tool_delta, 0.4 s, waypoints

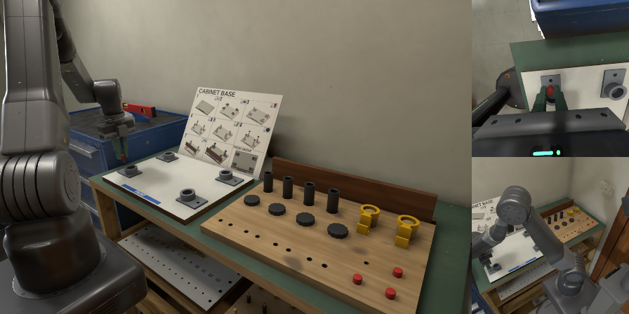R -416 361 950, 1 100 0, 65 0 76, 14. Base. Camera 443, -1 37 93, 100 4 0

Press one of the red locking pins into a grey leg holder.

R501501504501501499486 B500500500
